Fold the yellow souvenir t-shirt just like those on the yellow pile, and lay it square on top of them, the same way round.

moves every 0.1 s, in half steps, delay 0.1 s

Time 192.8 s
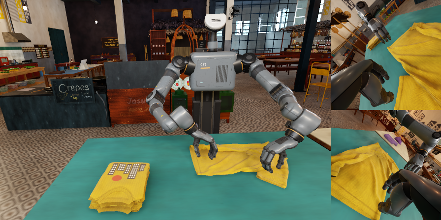C518 R538624440501600493600499498035t516521624i526573625m506573625r485573621e482577520 L608624415500600492600500506034t517479624i526428625m506427625r485427621e655569502

R503530470502500502500 L528530489
R503526482 L518528493
R502516492 L508516498
L502504500
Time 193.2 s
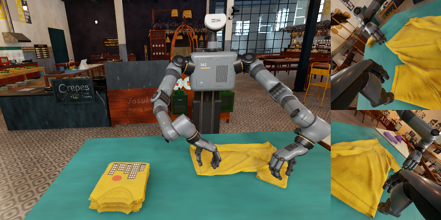C518 R539630432500600495600500498037t516520624i526574625m506574625r485574621e490575513 L615630413500600491600501505036t517480624i526427625m506427625r485426621e653568500

hold
hold
R498510502502500500500 L494508504504500498500
R494520504 L490518506506500498500
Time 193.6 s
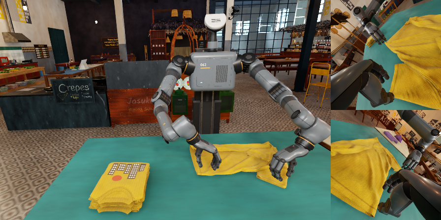C518 R539630432500600495600500498037t516520624i526574625m506574625r485574621e490575513 L615631413500600491600501505036t517480624i526427625m506427625r485426621e653568500

R494526504502502500500 L490524504506500500500
R496526502502502500500 L494524502506500500500
R500526502504500500500 L498524500
R500524500 L500524500502500500500
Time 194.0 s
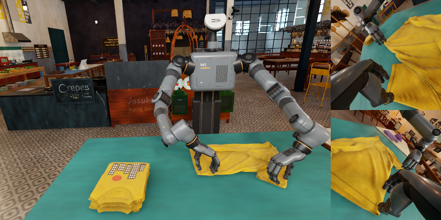C518 R538636433500600497600500497037t516520624i526574625m506574625r485574621e491576513 L613636414501600496600500505036t517480624i526427625m506427625r485426621e648568498

R502514500502500500500 L500516500
L500504500
L500498500500500500500
hold
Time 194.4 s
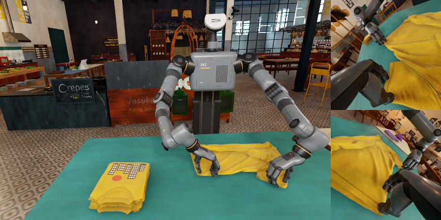C518 R538639433500600498600500498037t516520624i526574625m506574625r485574621e493577512 L613639414501600497600500505036t517480624i526427625m506427625r485426621e645567497

hold
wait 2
L500500502
hold
L500502500
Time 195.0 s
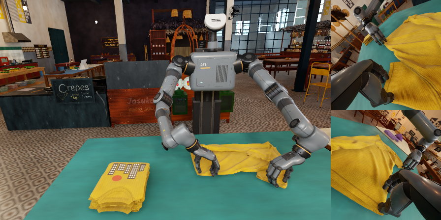C518 R538639433500600498600500498037t516520624i526574625m506574625r485574621e493577512 L613639414501600497600500505036t517480624i526427625m506427625r485426621e645567497

R498500500
L498500500
hold
R500502500
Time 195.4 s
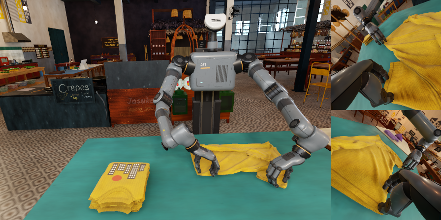C518 R538639433500600498600500498037t516520624i526574625m506574625r485574621e493577512 L613639414501600497600500505036t517480624i526427625m506427625r485426621e645567497

R500504500 L500502500
R500504500 L500506500
R502504500 L502506500
R502506500 L502506500i500499500
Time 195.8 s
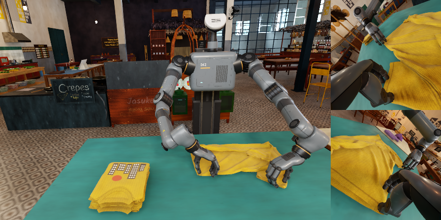C518 R538640433500600498600500498037t516520624i526574625m506574625r485574621e493577512 L613639414500600497600500505036t517480624i526427625m506427625r485426621e645567497

R502506500
R500506500t501500500
R500508500 L502508500t500501500
hold
hold
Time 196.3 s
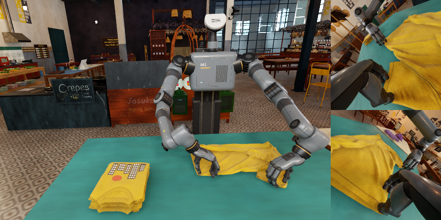C518 R538640433500600498600500498037t516520624i526574625m506574625r485574621e493577512 L613639414500600497600500505037t517480624i526426625m506427625r485426621e644567497

Rt501501500m500499500r500495500 Lt500499500r500505500
Rt501514497i499493499m500496499r501494500 Lt501486497i499507499m500504499r501506500
Rt503528493i499486497m500492498 Lt502473493i499515497m500508498
Rt504536488i498480495m500489497r500497500 Lt504466488i498520495m500511497r500503500
Rt503527489i499484495m500490497r500496500 Lt503474489i499517495m500510497r500504500
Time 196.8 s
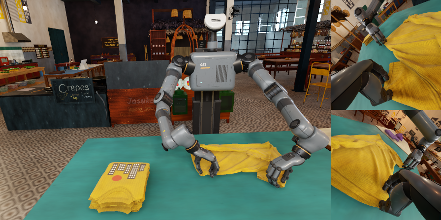C518 R538640433500600498600500498020t517532621i525567624m506570624r485569621e493577512 L613640414500600497600500505019t518468621i525433624m506430624r486432621e644567497

Rt502515493i499488496m500492498r500494500 L500504500t502486494i499511497m500508498r500505500
R500504500t501510496i499490497m500495499 L500506502t501491497i499509498m500505500r500505500
R500506498t500505499i499492499m500497500r500496500 Lt500496499i499507498m500503500r500504500
R498506498t500500501i500495500m500498501r500497500 L500506500t500500501i500504499m500503500r500504500
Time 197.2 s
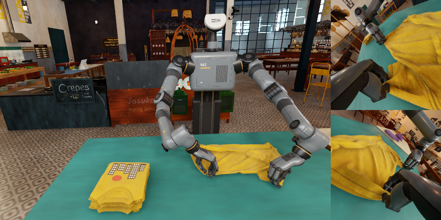C518 R538641433500600498600500497001t519545618i525562622m506563622r486563621e494577512 L613640414500600496600500505000t519455618i525440623m506438623r486437621e644567497

Rt499497502i500496500r500497500 Lt499503502i500503500m500502500r500503500
Rt500503500i500494499m500496500r500497500 L500508500t500499501i500504500m500503500r500503500
Rt500503499i500495499r500497500
Rt501512495i499491497m500495498 Lt501488495i499509497m500505498r500502500
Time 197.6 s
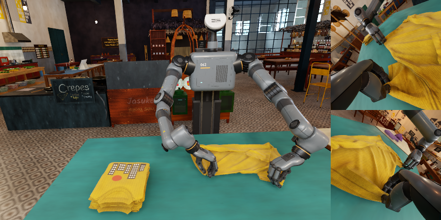C518 R538640433501600498600499497003t518541620i525560623m506561624r486560621e494577512 L613640414500600496600500505001t518458620i525441623m506439623r486441621e644567497

Rt503523489i499484494m500492497r500498500 Lt503478489i499514494m500508497r500502500
Rt503524488i499483493m500491496 Lt503477488i499515494m500509497
R498506500 Lt503477488i499516494
Ri499482493r500499500 Lt503476488r500501500
Rt503524487m500491496r500499500 L502508500t503476488i499518493m500509496r500502500
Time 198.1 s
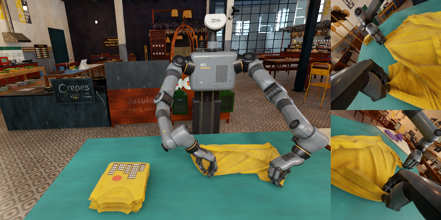C518 R538640433501600498600499497000t518543620i525560624m506560624r487557621e494577512 L613640414500600497600500505000t518457620i525441624m506442624r487444621e644567497

Lt503475488
Rr500499500 Lr500502500
Lt504475487i498519492m500509496
Lt504475487m500510496
Lr500501500
hold
Rm500490497 L502504500
R500502498498500502500 L504496502498500500500t505474486i498519492
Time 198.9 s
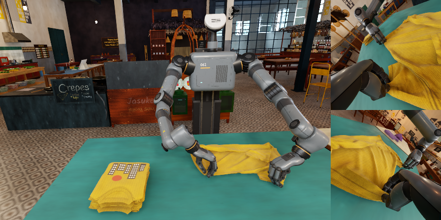C518 R538640433501600498600499497000t518543620i525560624m506560624r487555621e494577512 L613640414500600497600500505000t517456621i525442624m506442624r487446621e644567497

R500494500i498481493m500490496 L502484504496500500500
R500486500496500502500t504525487r500499500 L500470508494500500500r500501500
R498482502492500500500m500490495 L501462518490500500500i498520492m500510496
R498482504488500500500t504526487i498480492 L503460528484498501500
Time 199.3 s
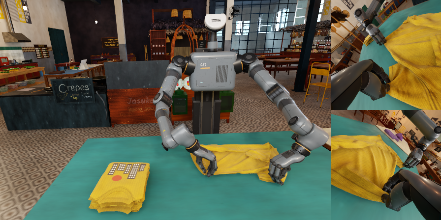C518 R538639433500600497600500497000t518543620i525560624m506559624r487555621e492577513 L613636414500600494600500505000t517456621i525442624m506442624r487447621e650570500

R500486508486500501500m500489496r500499500 L502462538482498501500
R500488510484500499500 L500466546482498501500t505474486i498520491m500511495r500501500
R500490512484498499500t504527486r500499500 L500474550482498501500
R498492512484500499500i498479491m500488495r500499500 L500484552484498501500
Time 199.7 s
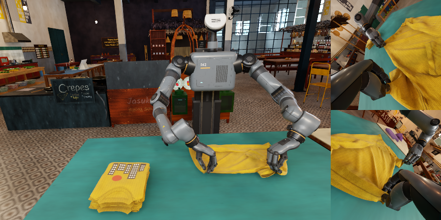C518 R538636434500599486600500497000t518543621i525559625m506559625r487554621e487579518 L614628422501598481600500506000t517456621i524442625m506443624r487448621e664576513

R498494512486500499500 L498492552486498501500
R497496514488500500500r500499500 L498494554488498500500
R499496516488500500500 L498498556488500500500
R499498518488500500500 L500500554488500502500
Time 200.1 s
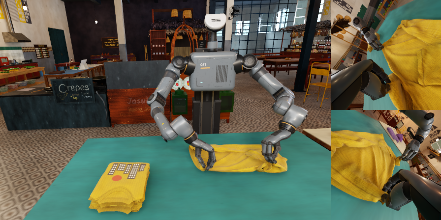C518 R538634436500597476600500498000t518543621i525560625m506559625r487553621e482581524 L614626433501595470600501508000t517456621i524442625m506443624r487448621e674579526

R501500518488500498500 L500502554490498502500
R501502518490500498500 L502506554492498500500
R501504518492500500500 L502508550492498500500
R501502516494500500500 L502510544494498500500
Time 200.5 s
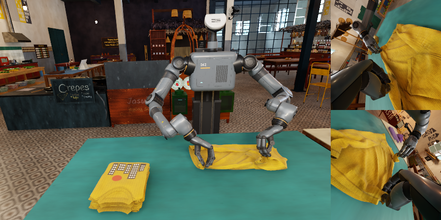C518 R538634440500594467600499498000t517543621i525559625m506559625r487553621e479583531 L614626445501593463600503509000t517456621i524442625m506443624r487448621e680581539

R500502512494500500500 L499510536494500500500
R498504510 L499508524496500500500
R498502506498500500500 L501506514
L500502506
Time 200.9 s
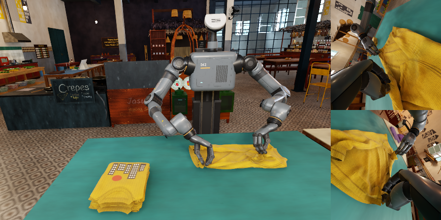C518 R538635443500593463600499498000t517543621i525559625m506559625r487553621e477584535 L614628453501591458600503509000t517456621i524442625m506443624r487448621e682582548

hold
hold
R500502510 L500504506
R499502520498500500500 L501506514
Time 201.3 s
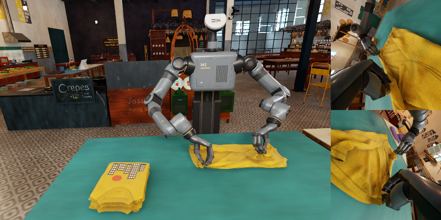C518 R538635443500593463600499498000t517543621i525559625m506559625r487553621e477584535 L614628453501591458600503509000t517456621i524442625m506443624r487448621e682582549

R499502526496500498500 L501506518498500500500
R499500526 L501506516
R499502524498500500500 L501506516
R499504522498500500500 L501506516
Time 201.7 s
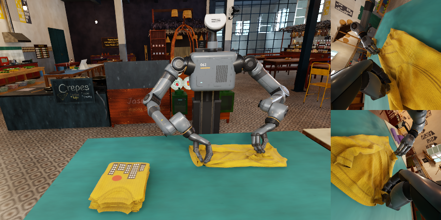C518 R538635448500592461600498498000t517543621i525560625m506559625r487553621e475585540 L614630457501591458600503509000t517456621i524442625m506443624r487448621e683582552

R499502522 L501508516
R499500522498498500500 L501506514
R499500514 L500502508
hold
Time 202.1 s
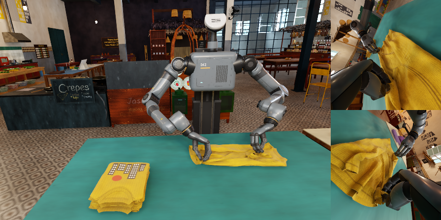C518 R538635453501591459600499499000t518543621i525560625m506559625r487553621e472585544 L614631460501591458600503509000t517456621i524442625m506443624r487448621e684582555

L500502500
hold
hold
hold
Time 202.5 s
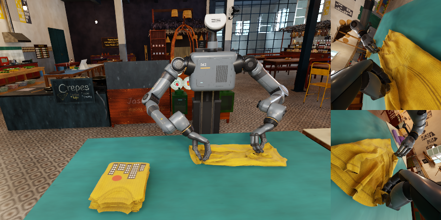C518 R538636453501591459600499499000t517543621i525560625m506559625r487553621e472585545 L614631460501591458600503509000t517456621i524442625m506443624r487448621e684582555

R500498498 L500498500
R502498492
R502494488 L500498498
R501492484 L500498496
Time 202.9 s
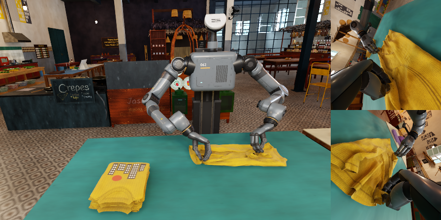C518 R538635452501591459600499499000t517543621i525560625m506559625r487553621e473585544 L614631460501591458600503509000t517456621i524442625m506443624r487448621e684582555

R499490480 L500498496500500502500
R499488478500502500500 L498498496
R501488478 L498498494
R501488478498500500500 L500498494
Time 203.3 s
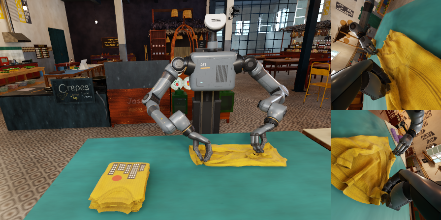C518 R538633448500591460600499498000t517543621i525559625m506559625r487553621e474584541 L614631459500591458600504509000t517456621i524442625m506443624r487448621e684582555

R499488478494500500500 L500496494
R499488480490500500500 L500496494
R499488482488500498500 L500498496
R499490484488500498500 L500498496
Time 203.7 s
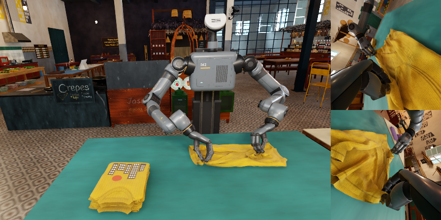C518 R538630443500589455600498498000t517543621i525559625m506559625r487553621e474584538 L614630458500591458599504509000t517456621i524442625m506443624r487448621e683582553

R498494488492500500500
R498496492494500500500
R500496494
hold
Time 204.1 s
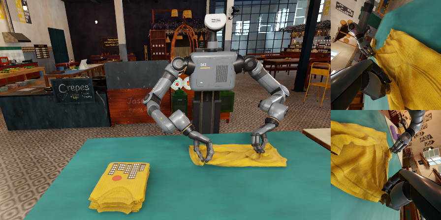C518 R537629440501586450600498498000t517543621i525560625m506559625r487553621e475584538 L614630457500591458600504509000t517456621i524442625m506443624r487448621e683582553

hold
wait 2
R500498506498500500500
R500494510
R499492514494500500500 L500498502
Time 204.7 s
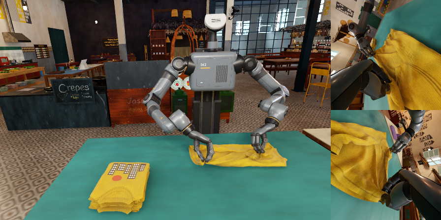C518 R538629440501586449600498498000t517543621i525560625m506559625r487553621e475584539 L614630457500591458599504509000t517456621i524442625m506443624r487448621e683582553

R499492520492500500500 L500498504
R499492526492500500500 L500500504
R499492528490500500500e491506536 L500500504
R499496528490500500500 L500500504
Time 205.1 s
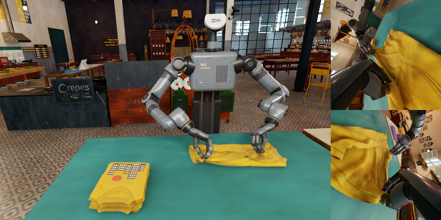C518 R537627444501584445600498498000t517543621i525560625m506559625r487553621e472585544 L614630458500591458599504509000t517456621i524442625m506443624r487448621e683582553

R499500528492500500500 L500500504
R499502528494500500500 L500502504
R501502528494500500500 L500502504
R499502526494500500500 L500500504
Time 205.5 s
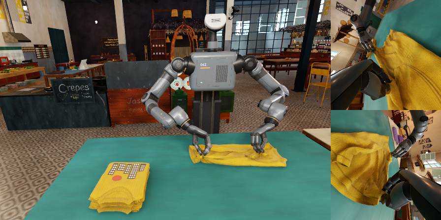C518 R537626450500580440600498498000t517543621i525560625m506559625r487553621e470585551 L614630459500591458599504509000t517456621i524442625m506443624r487448621e684581554

R499502524494500498500 L500500504
R501502518496500498500
R500502512496500500500
hold
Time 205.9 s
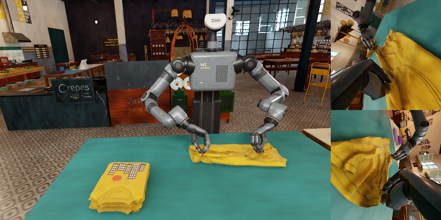C518 R537627455501577436600498498000t517543621i525560625m506559625r487553621e469586557 L614630459500591458600504509000t517456621i524442625m506443624r487448621e684581555

hold
R500500500
hold
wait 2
R500504502 L500502502
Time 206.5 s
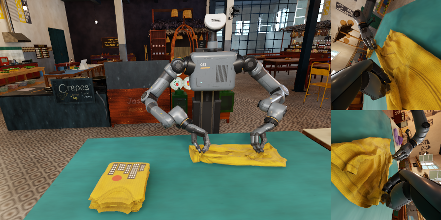C518 R537627456501577436600498499000t517543621i525560625m506559625r487553621e469585558 L614630459500591458600504509000t517456621i524442625m506443624r487448621e684581555

R500508504 L500504504500500498500
R500512506 L500506506
R498516506 L500506506
R498522508502500500500 L500508508
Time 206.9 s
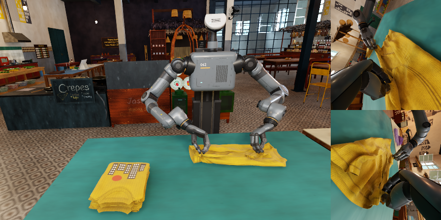C518 R537629457501577436600498498000t517543621i525560625m506559625r487553621e469586559 L614631460501591458600503509000t517456621i524442625m506443624r487448621e684581555

R500524510504500500500 L500510510
R500522508504500500500 L502510508
R500518506504500500500 L502508506
R500514504 L500506506
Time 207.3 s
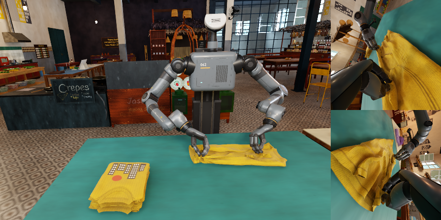C518 R537634459501578438600498498000t517543621i525560625m506559625r487553621e470587560 L614633462501591458600503509000t517456621i524442625m506443624r487448621e684582557

R500510504502500500500 L500504504
L500502502
hold
hold
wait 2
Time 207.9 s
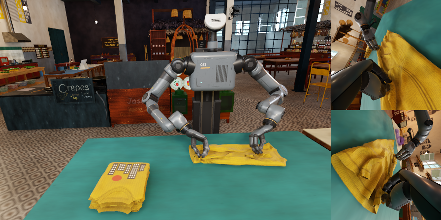C518 R537636459501579439600498498000t517543621i525560625m506559625r487553621e470587561 L614634463501591458600503509000t517456621i524442625m506443624r487448621e684582557

Rt503525488i498480492m500489495 Lt504476488i498519492m500510495
R498500498502500502500t501512495i499488496m500494497r500503500 Lt502489496i499511496m500505498r500496500
Rt500495501i500499499m500501499r499508500 L500500502t501507501i500499499m500497499r499492500
R498498498502500500500t499491502i500500499 Lt500510503i500499500m500498500
R498498498502500500500t500484502i501507499m500507499r499510500 L502500502t500517503i501492500m500492500r499491500
R498498498502500500500t500489502i500504500m500503500r500503500 Lt500510502i500495501m500496501r500496500
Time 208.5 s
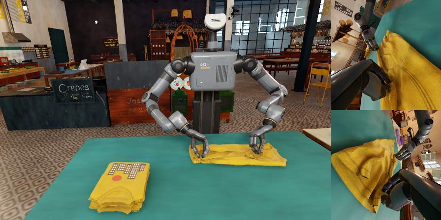C518 R537636459500580440600498498004t517539622i525559624m506559624r486559621e470587560 L614634463501591458600503509002t517460622i525442624m506441624r486442621e684582558

R498500498502500500500t500491501i501507501m500507501r499506500 Lt500509500i501492500m500493500r499492500
R498500498502500500500t500494500i501506501m500506501r499507500 Lt500507500i501494500m500494500r499492500
Lt500505500
Rt500498500m500503500 Lm500497500r500497500
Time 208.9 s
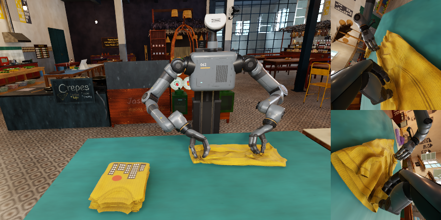C518 R537635459500581441600498498024t517526624i525567625m506567625r486567621e470587559 L615634463501591458600503509023t517473624i525433625m506433624r486433621e684581558

hold
hold
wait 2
R500490502504500500500 L500490504504500500500
R498480504510500502500 L500480506506500502500
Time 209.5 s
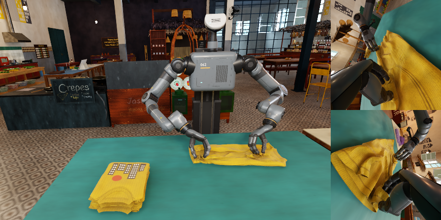C518 R537635459500581441600498498029t517524624i526569625m506570625r485570621e470587559 L615634463501591458600503509028t517476624i526431625m506431625r485430621e684581558

R498470504516500501500 L500470504508500502500
R498462504520500499500t500501500i500499500m500499500r500499500 L500464502512500500500t500498500r500502500
R496462502522500499500 L500468496516500499500t500499500i500501500m500501500
R496466498524500499500t500503500r500498500 L500474488518500501500t500497500i500503500m500503500r500502500
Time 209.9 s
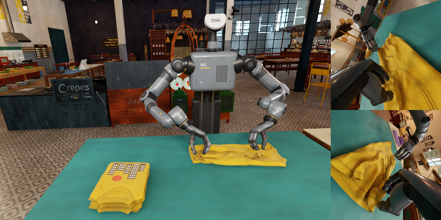C518 R536629460500587450600499498029t517524624i526569625m506570625r485570621e468584555 L615628464500593464600503509028t517475624i526431625m506431625r485430621e686579555

R496468494524502499500t500501500i500499500m500499500 L501480476520500501500t500496499i500502500m500501500r500502500
R496472492524502501500t500501500r500498500 L503484464520500499500t501488497i500506498m500503499r500504500
R496476488524502501500t500501500i500498500m500498500 L500488450520500499500t500497500i500503500m500504500
R493478486524502499500t500502500i500498500m500498500r500498500 L500490440520500501500t500494498i500505499m500503499r500504500
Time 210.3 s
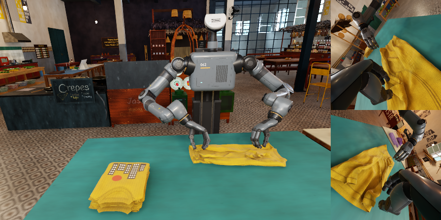C518 R535623460500594466600499496026t517526624i525568625m506568625r486568621e467580547 L615623460500597477599502510020t517470623i525434624m506433624r486434621e685577545

R493486486522502499500t500505499i500497499m500498499 L499490436518500501500t499504502i500499501m500501501r500502500
R495492486518502499500t500501500i500499500m500499500 L499494438516500499500t500502500i500499500r500502500
R498494488514502499500m500499500 L500496450512500500500t501494498i500504499m500502499
R498496492510500500500t500499500 L501498464508500500500t500500501i500501501m500502500r500501500
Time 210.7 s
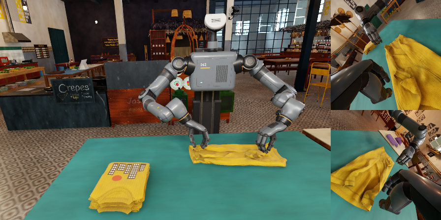C518 R534619457500598482600499495020t517529623i525565624m506566624r486566621e468578538 L615622447500600491599501510016t517469623i525436624m506435625r486437621e679576529

R500498496 L501500482t500496499i500502499m500502499
L502498496t501485495i499508497m500505498
Lt500499500i500502500m500501500
Lt501492498i500505499m500502500
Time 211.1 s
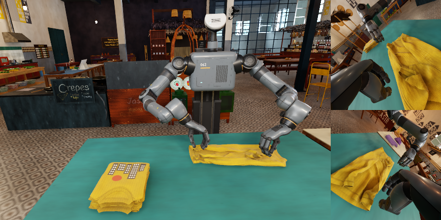C518 R534619456500599487600499495021t517528624i525566625m506566625r486566621e469577536 L615622442500600495599500510006t517462621i525441623m506438623r486438621e676575524

R500500498 Lt499511504i500495502m500499502
R506500492 L500502498m500499501
R513500487502500500500 L498504498r500499500
R523502481504500500500 L498506496502500500500m500499500
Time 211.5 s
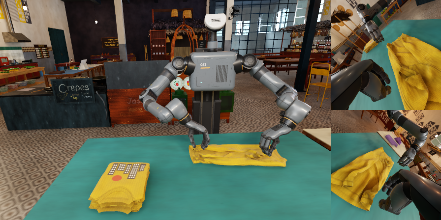C518 R534619455500599486600499495021t517528623i525566625m506566625r486566621e470578535 L615621442500600495599500510008t517465623i525440624m506439625r486438621e676575524

R529504473504500500500t500499500m500501500r500501500 L496508496t500502500i500498500m500499500
R535506471506500500500 L496512496502500500500m500499500
R539510470506500502500t500499500i500501500 L496514498502500500500t500502500m500498500r500499500
R539512474506500502500 L494514498502500500500
